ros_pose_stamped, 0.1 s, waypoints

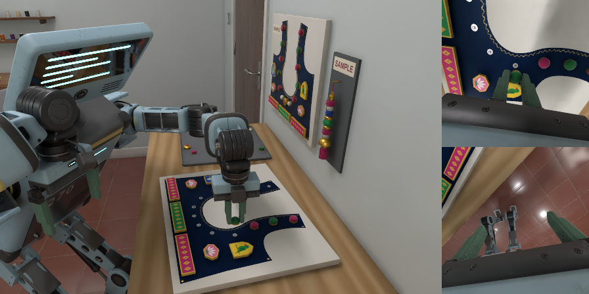R 357 -213 219, 0 0 -100, 0 -100 0, 110. L 608 37 79, 0 0 -100, 87 50 0, 22. Base. Camera 811 -576 590, -33 84 -43, 93 36 -1
right_pose: {position: {x: 0.3574, y: -0.2130, z: 0.2188}, orientation: {x: 1.000, y: 0.000, z: 0.000, w: 0.000}}
right_gripper: {position: 0.1100}
left_pose: {position: {x: 0.6077, y: 0.0375, z: 0.0791}, orientation: {x: 0.502, y: 0.865, z: 0.000, w: 0.001}}
left_gripper: {position: 0.0217}
base: {forward: 0.0000, left: 0.0000, turn_left: 0.000}

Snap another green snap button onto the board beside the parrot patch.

right_pose: {position: {x: 0.3572, y: -0.2122, z: 0.2191}, orientation: {x: 1.000, y: 0.000, z: 0.000, w: 0.000}}
left_pose: {position: {x: 0.6077, y: 0.0375, z: 0.0491}, orientation: {x: 0.504, y: 0.864, z: 0.000, w: -0.002}}
left_gripper: {position: 0.0000}
base: {forward: -0.0005, left: 0.0000, turn_left: 0.000}
